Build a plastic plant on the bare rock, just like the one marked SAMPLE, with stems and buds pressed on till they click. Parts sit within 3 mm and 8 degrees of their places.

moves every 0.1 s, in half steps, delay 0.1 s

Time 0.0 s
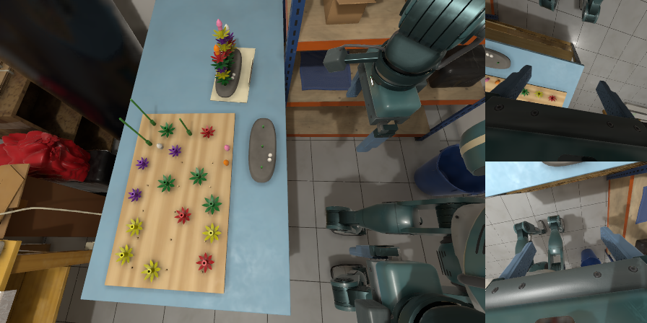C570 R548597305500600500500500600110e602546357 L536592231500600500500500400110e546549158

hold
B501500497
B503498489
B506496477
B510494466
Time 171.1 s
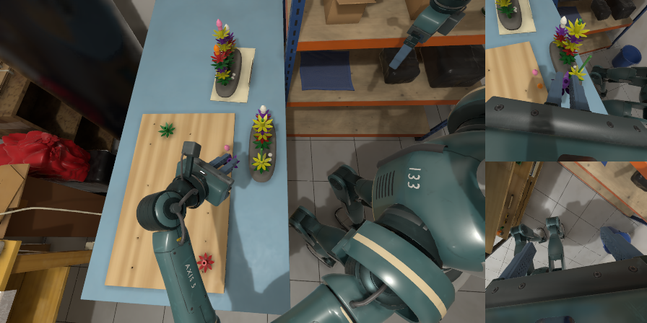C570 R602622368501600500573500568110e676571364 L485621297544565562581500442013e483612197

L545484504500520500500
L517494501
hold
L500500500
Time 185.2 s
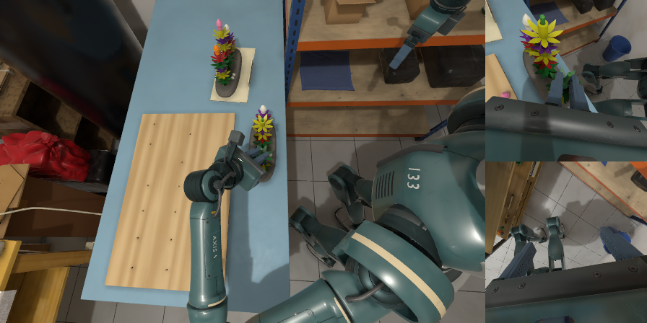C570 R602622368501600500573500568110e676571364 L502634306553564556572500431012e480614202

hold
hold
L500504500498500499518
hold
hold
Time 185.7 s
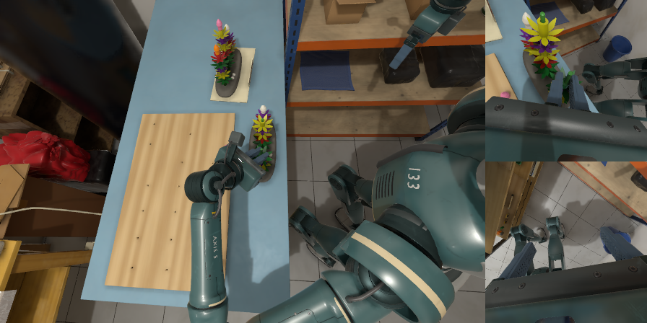C570 R602622368501600500573500568110e676571364 L502635305553564556572500431016e480615202

hold
hold
hold
L494492493
L482478480
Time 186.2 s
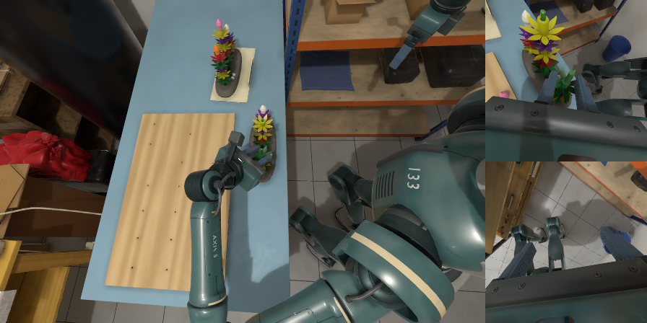C570 R602622368501600500573500568110e676571364 L502635305553564555572499431030e480615202

L465464464
L452456449
L446468437
L444492423500498500500
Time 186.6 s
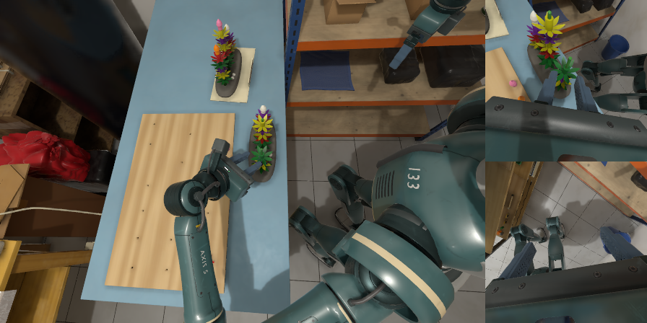C570 R602622368501600500573500568110e676571364 L494627297553564555572500431030e483613198

L446518414500496500500
L448532409500496500500
L449538411500496500500
L449540411500496500500
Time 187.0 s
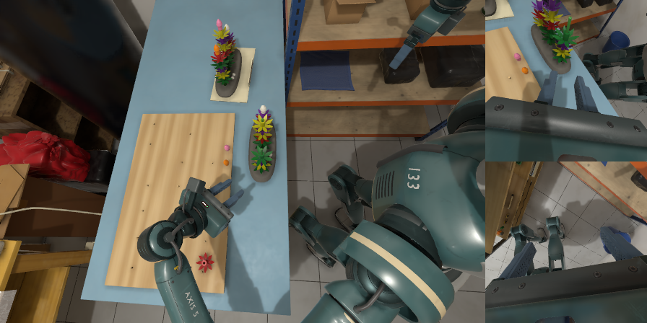C570 R602622368501600500573500568110e676571364 L483631279551564557574500433030e491611186

L450540413500496500500
L451540410498496501500e532496468
L451540410498496501500
L449540413500496500500
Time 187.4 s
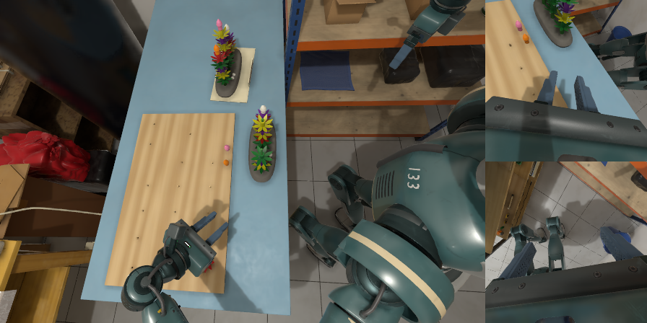C570 R602622368501600500573500568110e676571364 L472639260550564559576500435030e499609177

L449542413500496500500
L449540411498494501500
L453538416
L457534425498496501500
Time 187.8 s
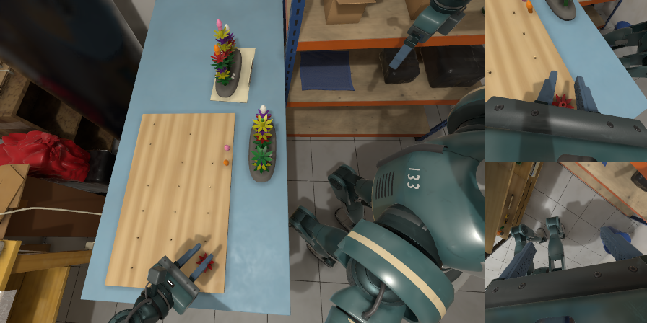C570 R602622368501600500573500568110e676571364 L462648241547564560579500438030e502608175

L469526444
L485514471
L495506491
hold
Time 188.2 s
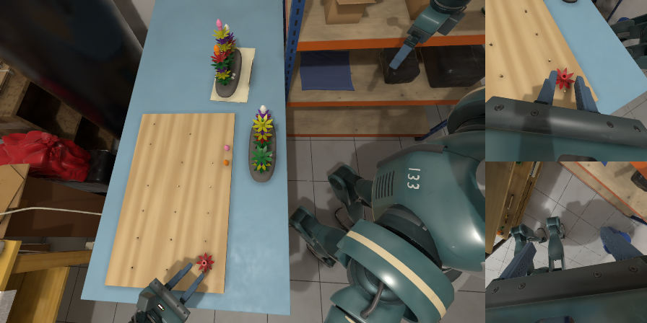C570 R602622368501600500573500568110e676571364 L456652232547564561579500439030e502608175

hold
hold
L505514511
L511528518
L516534518
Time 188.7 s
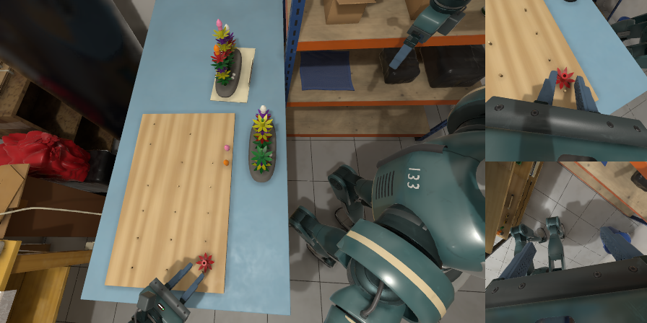C570 R602622368501600500573500568110e676571364 L457653232547564561579500439030e501608175

L513530517
L510526514
L509520510
L506512507
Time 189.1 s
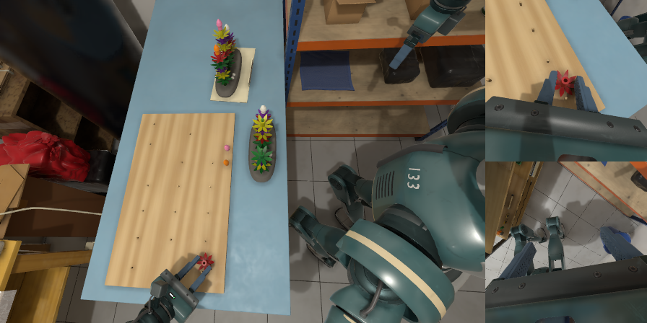C570 R602622368501600500573500568110e676571364 L459660236547564561579500439030e501608175

hold
hold
L500500500500502500470
hold
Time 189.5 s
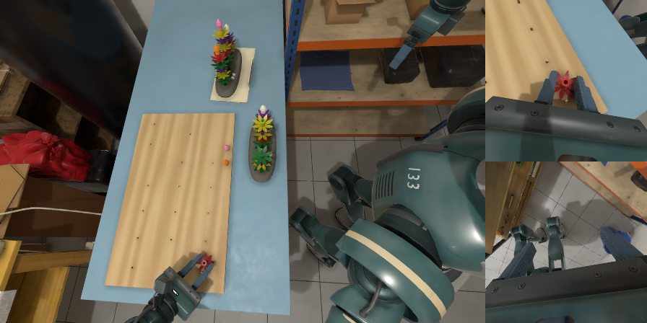C570 R602622368501600500573500568110e676571364 L460661237547564561579500439030e501608175

hold
hold
hold
hold
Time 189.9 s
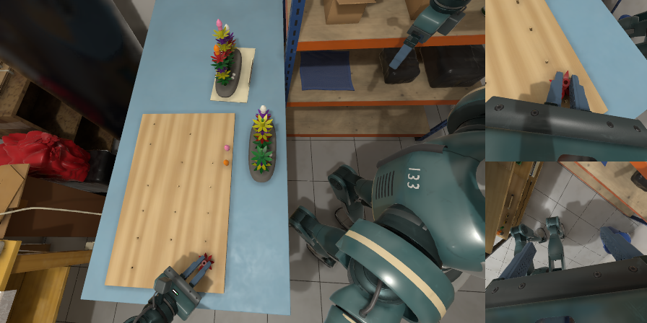C570 R602622368501600500573500568110e676571364 L460661237547564560579500438013e501608176

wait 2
L500478500
L501456502
L509438516e512502490
L518434534
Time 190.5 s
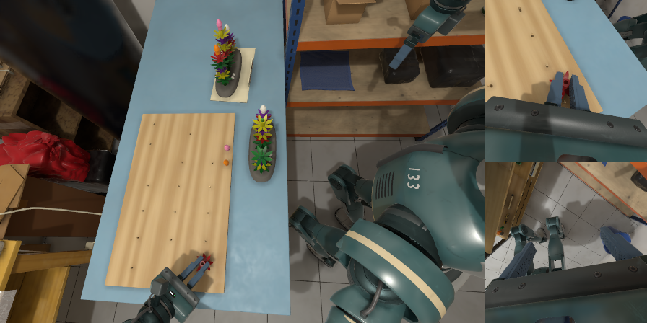C570 R602622368501600500573500568110e676571364 L460655237547565560579500439013e502607175

L531438556502502499500
L540448572502504499500
L544454581500504500500
L544456579500504500500
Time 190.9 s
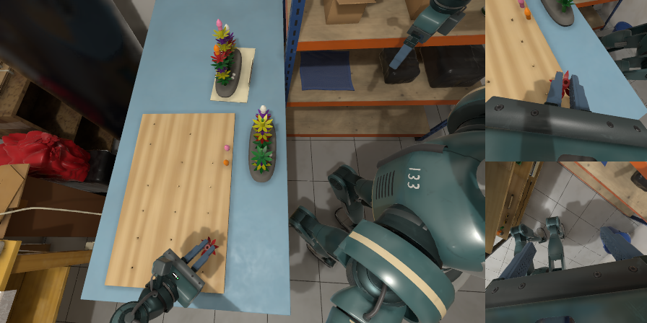C570 R602622368501600500573500568110e676571364 L467643249548565559578500437013e503608174

L546456578502504499500
L546458580502504499500
L544458581500504500500
L544456581500504500500
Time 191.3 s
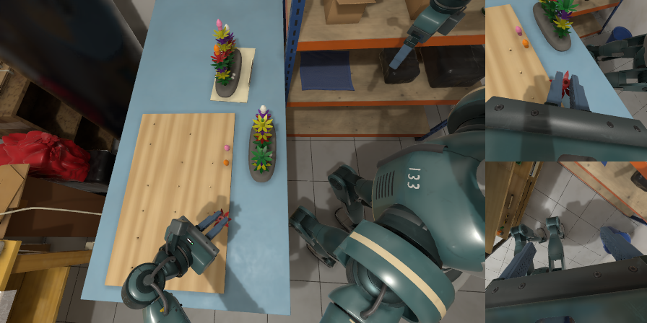C570 R602622368501600500573500568110e676571364 L477634266550565558576500435013e499609177

L544456581502504499500
L546456580502504499500
L546456578500504500500
L543458577500504500500
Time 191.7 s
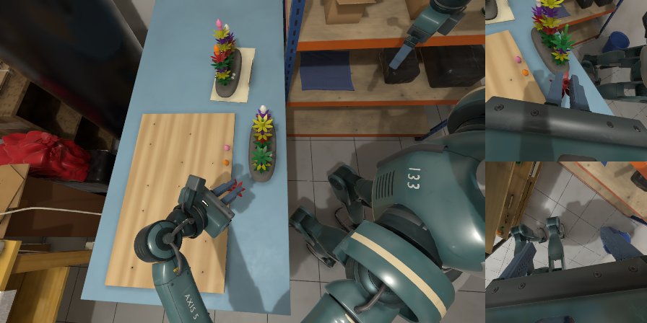C570 R602622368501600500573500568110e676571364 L486625283551565556574500433013e490611186

L540462572
L532468559502502499500
L520482534
L508492514
